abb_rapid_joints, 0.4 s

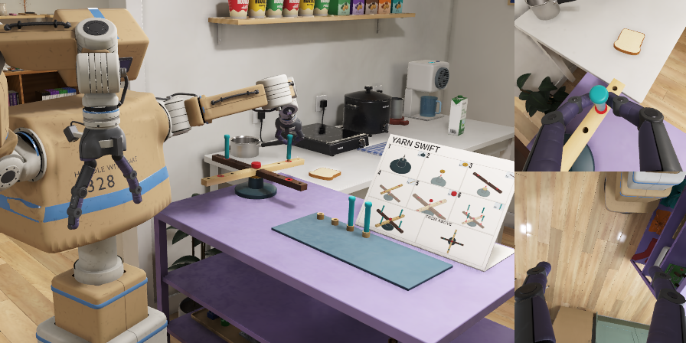R joints 158 20 -137 90 -81 59 48, 373 -288 326, 0 0 -100, 0 100 0, 126, tips 0 -74 146, 0 74 147. L joints 110 38 90 84 38 6 -19, 73 857 159, -29 61 -74, 92 40 -3, 9, tips 0 12 145, 0 -13 146. Torso joints 432. Base. Camera 1128 -962 705, -52 80 -30, 83 55 1
T_ROB_R: MoveAbsJ [158.3,20.5,-137.4,90.0,-80.5,58.8,47.6], vmax, fine, tool0;
T_ROB_R: g_MoveTo 126.1;
T_ROB_R: Set_thumb [0.0,-74.4,146.1];
T_ROB_R: Set_index [0.0,73.6,146.7];
T_ROB_L: MoveAbsJ [110.3,38.2,90.2,84.0,37.9,5.6,-18.6], vmax, fine, tool0;
T_ROB_L: g_MoveTo 8.8;
T_ROB_L: Set_thumb [0.0,12.3,145.1];
T_ROB_L: Set_index [0.0,-13.0,146.3];
Set_torso [432.1];
Set_base [0.0,0.0,0.0];

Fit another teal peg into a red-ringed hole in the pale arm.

T_ROB_R: MoveAbsJ [158.3,20.3,-137.4,89.9,-80.6,58.9,47.6], vmax, fine, tool0;
T_ROB_L: MoveAbsJ [108.3,38.8,92.7,83.7,36.8,4.5,-17.7], vmax, fine, tool0;
T_ROB_L: g_MoveTo 0.0;
T_ROB_L: Set_thumb [0.0,-9.9,132.7];
T_ROB_L: Set_index [0.0,22.0,125.4];
Set_base [-0.1,0.0,0.0];
